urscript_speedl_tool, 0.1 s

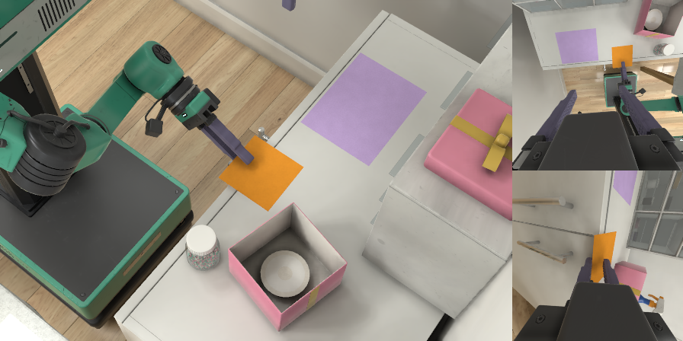R -7 1144 624, 70 50 -52, 40 -87 -29, 20. L 85 799 723, 0 100 0, -61 0 -80, 80. Camera 1150, 1 89 46, 100 -1 0

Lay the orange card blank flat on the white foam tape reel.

speedl(in_tool([0.000, 0.096, -0.040, 0.04, 0.01, 0.04]), a=5) # right
rq_move(237) # right
speedl(in_tool([0.000, 0.000, 0.000, 0.00, 0.00, 0.00]), a=5) # left
rq_move(0) # left
